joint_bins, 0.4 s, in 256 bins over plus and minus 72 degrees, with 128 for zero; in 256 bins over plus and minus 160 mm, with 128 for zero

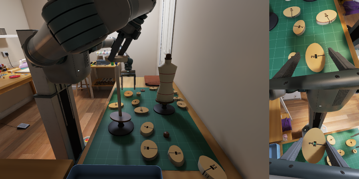R joints 105 40 -80 111 -37 102 -82, 388 -152 422, -54 14 -83, 26 96 -1, 77. L joints 91 85 -125 134 -89 38 -45, 358 294 69, 7 -56 -83, -99 -13 0, 100. Torso joints 698. Base. Camera 563 -780 528, -13 91 -40, 99 13 -2

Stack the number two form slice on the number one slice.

125 129 128 129 125 127 126 134 113 123 132 122 122 119 128 199 129 128 128 128
